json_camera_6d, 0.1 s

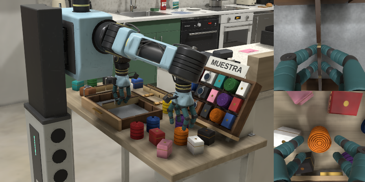R 174 124 1444, -1 95 32, -55 -27 79, 55, tips 19 -36 131, 19 35 131, -19 35 131, -19 -35 131. L -73 47 1765, -2 94 34, 53 30 -79, 0, tips 19 7 130, 19 -8 131, -19 -7 131, -19 9 130. Base. Camera 662, 1 -95 -32
{"right": {"position": [0.174, 0.124, 1.444], "rotation": [-0.832, 0.168, -0.528, -0.554, -0.268, 0.788], "gripper": 0.055, "thumb": [0.019, -0.036, 0.131], "index": [0.019, 0.035, 0.131], "middle": [-0.019, 0.035, 0.131], "ring": [-0.019, -0.035, 0.131]}, "left": {"position": [-0.073, 0.047, 1.765], "rotation": [0.848, -0.162, 0.504, 0.529, 0.301, -0.793], "gripper": 0.000, "thumb": [0.019, 0.007, 0.130], "index": [0.019, -0.008, 0.131], "middle": [-0.019, -0.007, 0.131], "ring": [-0.019, 0.009, 0.130]}, "base": [0.000, 0.000, 0.000]}

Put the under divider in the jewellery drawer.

{"right": {"position": [0.174, 0.125, 1.444], "rotation": [-0.832, 0.167, -0.528, -0.554, -0.268, 0.788], "gripper": 0.055, "thumb": [0.019, -0.036, 0.131], "index": [0.019, 0.036, 0.131], "middle": [-0.019, 0.036, 0.131], "ring": [-0.019, -0.036, 0.131]}, "left": {"position": [-0.073, 0.056, 1.767], "rotation": [0.848, -0.164, 0.504, 0.530, 0.298, -0.794], "gripper": 0.000, "thumb": [0.019, -0.019, 0.114], "index": [0.019, 0.030, 0.101], "middle": [-0.019, 0.031, 0.100], "ring": [-0.019, -0.028, 0.102]}, "base": [0.000, 0.000, 0.000]}
